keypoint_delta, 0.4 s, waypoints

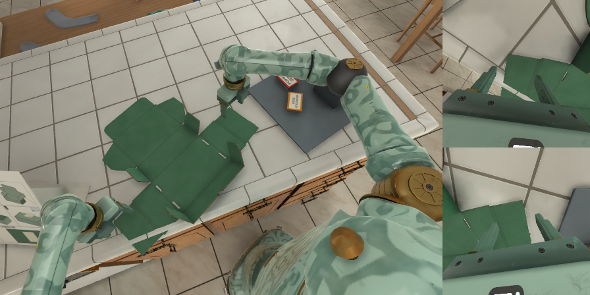R 5 676 471, -5 100 -5, 67 7 74, 78. L -338 677 85, 5 100 6, 66 -8 74, 79. Base. Camera 1648, -5 91 42, 100 5 0

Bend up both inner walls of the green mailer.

R495536498 L501537501 B500500500
